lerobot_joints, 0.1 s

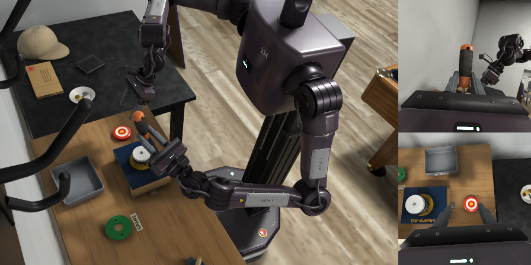R joints 82 46 -85 117 -76 -29 -36, 507 -125 152, 46 9 -88, 20 -98 0, 64. L joints -3 30 -9 110 -35 27 -142, 502 68 245, 46 -85 27, -89 -45 12, 28. Torso joints 790. Base. Camera 681 708 1047, -32 -57 -76, -93 36 12
{"right_j1.pos": 82.1, "right_j2.pos": 46.3, "right_j3.pos": -84.9, "right_j4.pos": 116.6, "right_j5.pos": -75.6, "right_j6.pos": -28.8, "right_j7.pos": -36.2, "right_grip.pos": 58, "left_j1.pos": -2.6, "left_j2.pos": 30.2, "left_j3.pos": -8.8, "left_j4.pos": 109.5, "left_j5.pos": -35.1, "left_j6.pos": 27.4, "left_j7.pos": -141.9, "left_grip.pos": 26, "t1.pos": 790.1, "forward.pos": 0.0, "left.pos": 0.0, "turn_left.pos": 0.0}

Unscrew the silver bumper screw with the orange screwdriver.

{"right_j1.pos": 96.5, "right_j2.pos": 40.9, "right_j3.pos": -89.8, "right_j4.pos": 113.8, "right_j5.pos": -80.5, "right_j6.pos": -14.5, "right_j7.pos": -30.3, "right_grip.pos": 58, "left_j1.pos": 0.6, "left_j2.pos": 28.6, "left_j3.pos": -11.5, "left_j4.pos": 105.7, "left_j5.pos": -35.7, "left_j6.pos": 33.5, "left_j7.pos": -145.0, "left_grip.pos": 0, "t1.pos": 788.1, "forward.pos": 0.0, "left.pos": -0.1, "turn_left.pos": 0.0}
